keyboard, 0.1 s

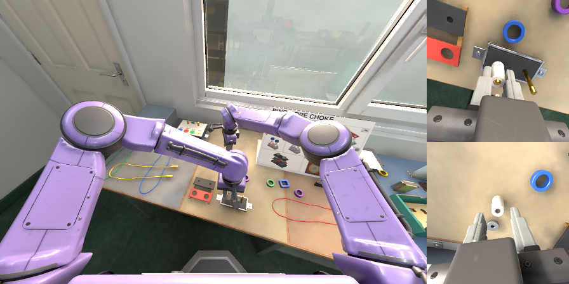R 74 563 483, 0 100 0, 14 0 -99, 39. L 63 566 241, 0 100 0, 99 0 -13, 21. Base. Head 0 47. Camera 1391, 0 73 68, 100 0 0

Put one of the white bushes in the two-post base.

L> f2 x5
